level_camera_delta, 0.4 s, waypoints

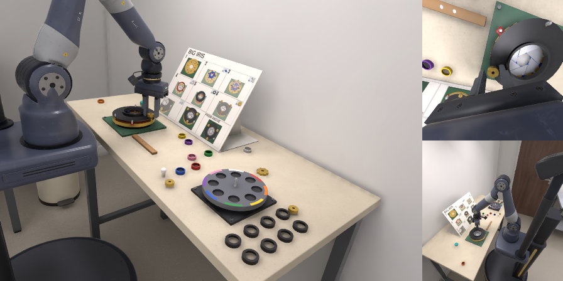R -181 408 1047, 0 100 0, -95 0 32, 32. Base. Camera 468, 4 43 90, 100 -9 0

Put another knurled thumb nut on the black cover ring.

R523480480500481500500 B500500500
